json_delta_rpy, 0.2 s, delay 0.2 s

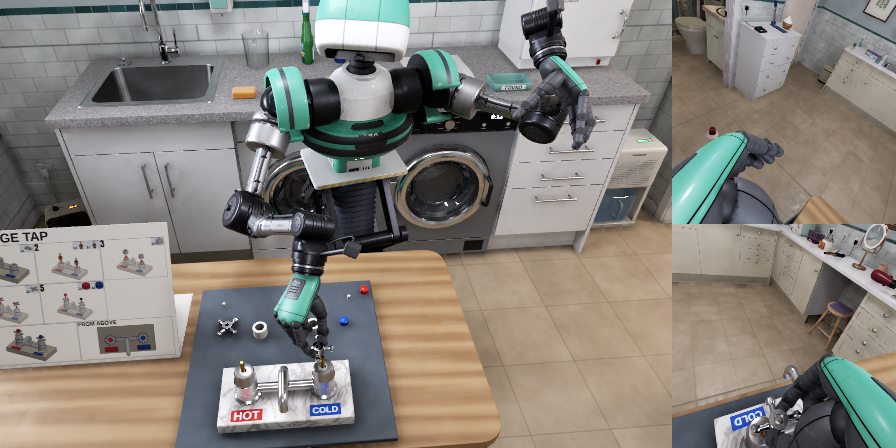R 642 -290 164, 30 22 -93, 58 -81 0, 8, tips 15 29 124, 16 60 125, 7 45 62, -10 43 56, -22 42 51. L 525 191 481, 43 -65 -63, -72 -67 19, 96, tips 15 12 123, 21 -106 124, 4 -106 125, -13 -107 122, -28 -104 102. Base. Camera 1210 -414 923, -75 22 -63, 28 96 -1

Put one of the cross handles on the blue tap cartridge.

{"right": {"position": {"x": 0.7, "y": 0.2, "z": 0.1}, "rotation": {"roll": 0.2, "pitch": 0.0, "yaw": 0.1}, "grip": 0.00}}
